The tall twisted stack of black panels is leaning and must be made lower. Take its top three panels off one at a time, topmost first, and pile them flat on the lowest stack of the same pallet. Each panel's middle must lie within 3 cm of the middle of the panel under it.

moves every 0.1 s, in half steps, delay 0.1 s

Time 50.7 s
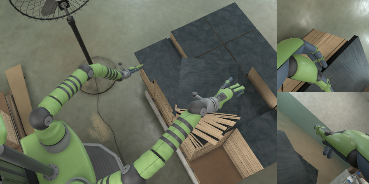C566 R573825375547587513572454551000t573612591i522580622m505584630e464797283 L458999519585517550532408477052t515492646i523425644m506425643e379891447

L510496503i500502501
hold
hold
hold
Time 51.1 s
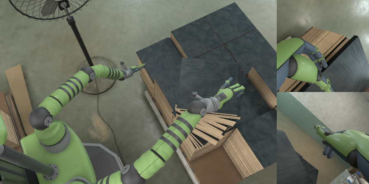C566 R573825375547587513572454551000t573612591i522580622m505584630e464797283 L460999520585517550532408477051t515492646i523425645m506425644e380892446

hold
Li500501499
Lt500502500i500500499
R503510499501500498500 L486488492t500507499i500493499m500494500
R510528503502500497500 L472476484t500511498i500489500m500490500e490458522
R520556509504498493500 L456452468e488416537
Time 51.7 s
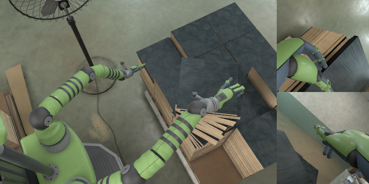C566 R573825375547587514572453551000t573612591i522580622m505584630e464797283 L460999520585517550532408476055t515494646i523425644m506424644e379892446

R531578515506498490500 L447428452502498501500t500505499m500496500
R539594517507498488500 L456402436503496504500
R546596517509498489500 L474382424506494506500i500499500
R551584511508498491500 L490370416507494508500
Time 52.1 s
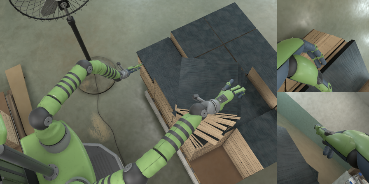C566 R578835377550585516570449551000t573612591i522580622m505584630e465800285 L453992515585517551533409476071t515502645i523416644m506416644e378877452

R558568503 L499364412509492509500
R555554496 L503362412509492509500e553348468
R545548493 L506360412509492509500
R524544495 L506360412509492509500
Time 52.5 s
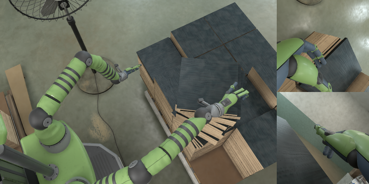C566 R586846379553583519567445550000t573612591i522580622m505584630e470808289 L452973502582519554538411474071t515502644i523416644m506416644e384853451

R501538498 L506360412509492509500
R475524504 L506362412509492509500
R456512510e474460510 L508362413509492508500
R441504520e468452512 L508364413508492507500
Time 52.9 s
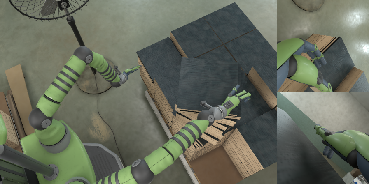C566 R589853379554582519567445550000t573612591i522580622m505584630e471812290 L453952490579521558543414472072t515502644i523416644m506416644e389831444

R432502528 L510364412508494507500
R425500536 L510364412505496507500
R416500544i501498499 L513364411505500507500e496384422
R416498543i501498498 L515366412503502506500
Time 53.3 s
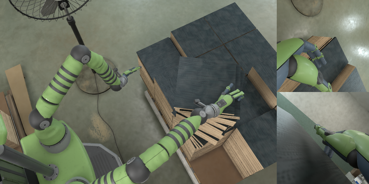C566 R580854382554582519567445549000t573612591i522582623m505584630e466804291 L454932477576521561547417470072t515502644i523416644m506416644e391812434

R417498545i501497498 L518368411503506504500
R427496540 L520368411501508503500
R437496535 L523370410501512503500
R454498525 L525370411499514502500
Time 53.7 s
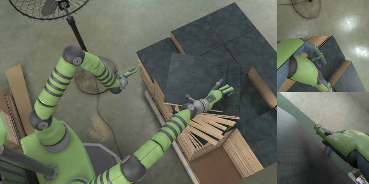C566 R569854388554582519567445549000t573612591i522580621m505584630e462799292 L456912464577523560549419468072t515502644i523416644m506416644e388795423

L527374412497518501500
Ri500499500 L529374411496522500500
L534374411494524499500
L536376410491528500500
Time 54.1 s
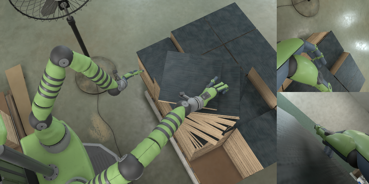C566 R564854391554582519567445549000t573612591i522580621m505584630e460797293 L461893450581524553547419465072t515502644i523416644m506416644e378781414

L538378411491530500500
L543380412490534497500
L544380413489536496500
L547382412487540495500
